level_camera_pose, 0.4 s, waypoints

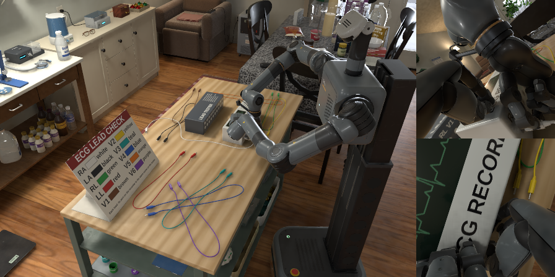R 198 1100 1575, -40 75 -53, 58 66 48, 0, tips 11 37 106, 25 54 110, 6 45 64, -14 44 56. L 155 1031 1594, 5 83 56, -4 56 -83, 0, tips 16 -47 121, 24 -54 126, 6 -52 125, -13 -48 121. Base. Camera 1129, 0 57 82, 100 0 0
R550775644460575447558566548000t500500500i500500500m500500500r500500500 L539758648505583556496556417000t500500500i500500500m500500500r500500500 B500500500

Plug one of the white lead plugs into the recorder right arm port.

R550775644459574447557566548000t500499500i500501500 L539761649506584555496555416000t501501501i499509497m500505498
